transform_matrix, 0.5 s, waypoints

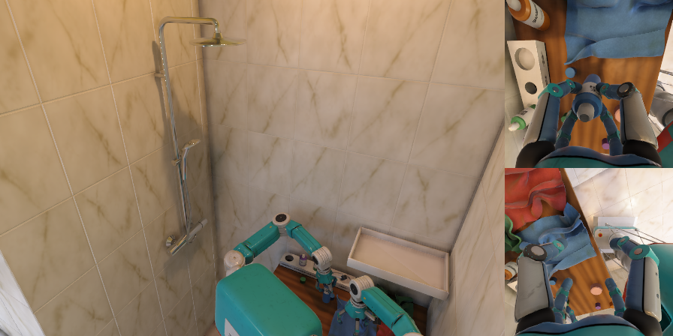R 303 -232 187, 0 0 -100, -71 70 0, 81, tips 0 -47 123, 47 0 123, 0 47 123, -47 0 123. L 391 -29 140, 20 -11 -97, -37 -93 3, 30, tips 0 22 123, 22 0 123, 0 -21 123, -22 0 123. Base. Camera -506 -622 1357, 53 69 -49, 79 -61 0
right matrix: -0.703 -0.711 -0.003 0.303 -0.711 0.703 0.000 -0.232 0.002 0.002 -1.000 0.187; gripper: 0.081; thumb: 0.000 -0.047 0.123; index: 0.047 0.000 0.123; middle: 0.000 0.047 0.123; ring: -0.047 0.000 0.123
left matrix: 0.906 -0.374 0.198 0.391 -0.358 -0.927 -0.113 -0.029 0.226 0.031 -0.974 0.140; gripper: 0.030; thumb: 0.000 0.022 0.123; index: 0.022 0.000 0.123; middle: 0.000 -0.021 0.123; ring: -0.022 0.000 0.123
base: 0.000 0.000 0.000

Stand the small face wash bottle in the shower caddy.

right matrix: -0.703 -0.711 -0.004 0.303 -0.711 0.703 0.000 -0.232 0.003 0.002 -1.000 0.187; thumb: 0.000 -0.048 0.124; index: 0.047 0.000 0.124; middle: 0.000 0.047 0.124; ring: -0.048 0.000 0.123
left matrix: 0.906 -0.373 0.199 0.517 -0.358 -0.927 -0.112 0.060 0.227 0.030 -0.974 0.140; gripper: 0.015; thumb: 0.000 0.007 0.116; index: 0.000 0.000 0.111; middle: 0.000 0.001 0.111; ring: 0.000 0.000 0.112
